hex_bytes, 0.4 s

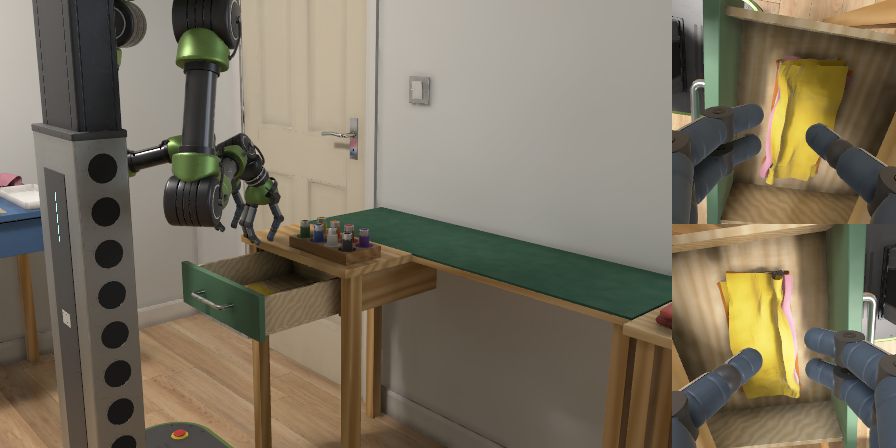R -187 477 1797, 0 100 0, -79 0 -62, 28, tips 0 -23 145, 12 22 147, -12 22 147. L -298 476 1929, 0 100 0, 72 0 69, 29, tips 0 24 146, 12 -22 147, -12 -22 147. Base. Camera 1337, 0 24 97, 100 0 0

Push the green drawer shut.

7F08277F180A803800C528008008008008008008008008008147DA7F47F77FC800C528008008008008008008008008003FAA04800
